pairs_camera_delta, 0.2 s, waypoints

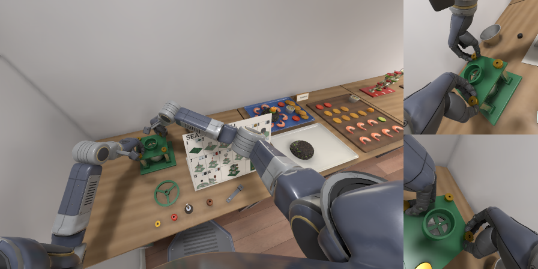R -214 -5 707, 0 62 78, -76 -51 40, 18, tips 14 28 124, 24 60 126, 6 62 126, -10 40 64, -21 39 58. L -293 97 627, 0 63 78, -13 77 -62, 17, tips 16 -30 125, 24 -62 125, 6 -62 125, -10 -40 61, -21 -40 55. Base. Camera 690, 0 -62 -79

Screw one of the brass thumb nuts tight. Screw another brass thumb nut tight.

R: position x=+0 y=-1 z=+1 rotation rx=+0.4 ry=+14.3 rz=+18.0 grip=-15 thumb thumb_x=+2 thumb_y=+16 thumb_z=-5 index index_x=-1 index_y=-9 index_z=-3 middle middle_x=+0 middle_y=-10 middle_z=-4 ring ring_x=+0 ring_y=+0 ring_z=-3 little little_x=+1 little_y=+1 little_z=-3 | L: position x=+0 y=+0 z=+0 rotation rx=+0.4 ry=+14.6 rz=+17.7 grip=-15 thumb thumb_x=+0 thumb_y=-17 thumb_z=-5 index index_x=-1 index_y=+7 index_z=-2 middle middle_x=+0 middle_y=+8 middle_z=-3 ring ring_x=+0 ring_y=+0 ring_z=-2 little little_x=+0 little_y=+0 little_z=-2
